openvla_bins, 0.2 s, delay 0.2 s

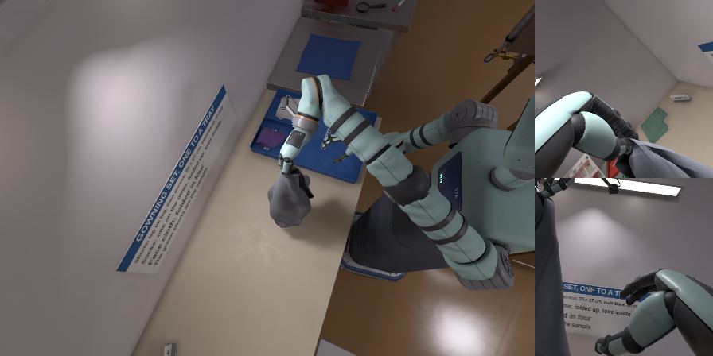R 221 -87 897, -76 50 42, -63 -71 -30, 58, tips 13 4 105, 18 75 105, 3 74 105. L 48 -22 669, -6 65 76, 45 -66 60, 0, tips 4 -32 103, 17 -37 103, 4 -46 106. Base. Camera 1213, -10 -38 -92

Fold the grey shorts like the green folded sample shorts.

128 134 125 129 131 134 189 128 128 128 128 129 128 128 128 128 128 128 128 128 128 128 0 128 128 128 128 128 128 128 128 128 128 128 128
